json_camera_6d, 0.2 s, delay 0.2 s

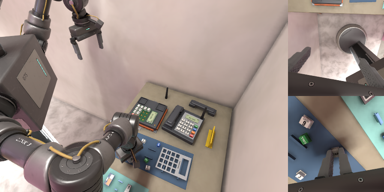R -60 297 738, 2 70 71, -80 43 -41, 13. L -244 -206 715, 1 70 71, -62 57 -55, 110. Base. Camera 754, -1 -70 -71
{"right": {"position": [-0.060, 0.297, 0.738], "rotation": [0.597, 0.565, -0.570, -0.802, 0.434, -0.411], "gripper": 0.013}, "left": {"position": [-0.244, -0.206, 0.715], "rotation": [0.785, 0.433, -0.442, -0.619, 0.565, -0.545], "gripper": 0.110}, "base": [0.000, 0.000, 0.000]}

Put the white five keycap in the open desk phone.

{"right": {"position": [-0.060, 0.280, 0.727], "rotation": [0.618, 0.553, -0.558, -0.786, 0.448, -0.426], "gripper": 0.011}, "left": {"position": [-0.244, -0.206, 0.715], "rotation": [0.785, 0.434, -0.442, -0.619, 0.566, -0.545], "gripper": 0.110}, "base": [0.000, 0.000, 0.000]}
